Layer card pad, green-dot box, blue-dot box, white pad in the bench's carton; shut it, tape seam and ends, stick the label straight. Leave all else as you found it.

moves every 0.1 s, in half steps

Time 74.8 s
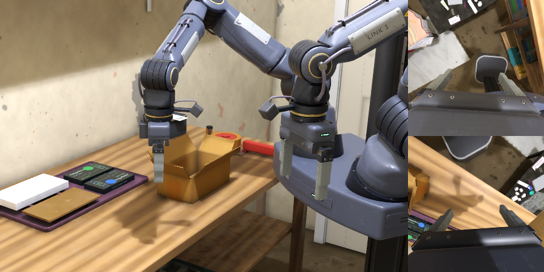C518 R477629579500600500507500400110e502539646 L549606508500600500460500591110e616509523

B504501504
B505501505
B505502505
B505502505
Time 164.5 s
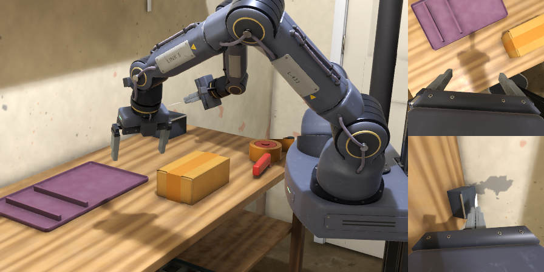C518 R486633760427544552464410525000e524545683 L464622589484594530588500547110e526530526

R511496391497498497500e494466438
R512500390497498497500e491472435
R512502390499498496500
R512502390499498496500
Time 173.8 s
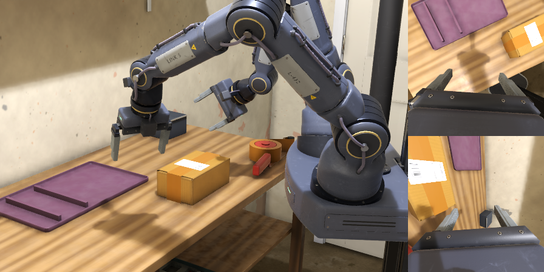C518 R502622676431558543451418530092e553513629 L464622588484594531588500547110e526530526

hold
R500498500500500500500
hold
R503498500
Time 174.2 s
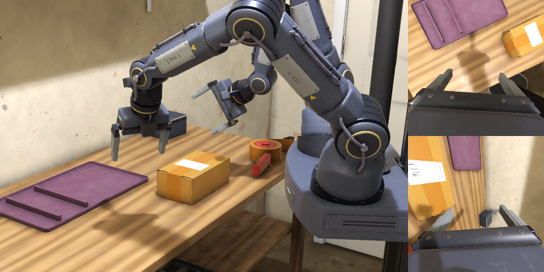C518 R502622676431558544451418530110e552513628 L464622588484594531588500547110e526530526

hold
hold
hold
hold
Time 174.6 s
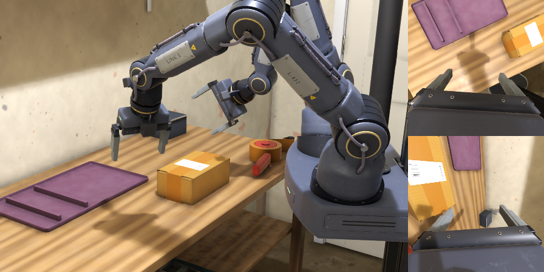C518 R502621676431558544451418530110e553513628 L464622588484594531588500547110e526530526

hold
hold
hold
hold
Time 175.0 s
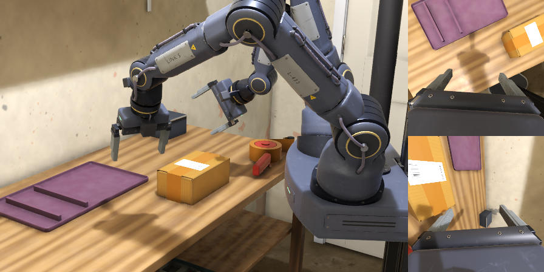C518 R502621676431558544451418530110e553513628 L464622588484594531588500547110e526530526

done
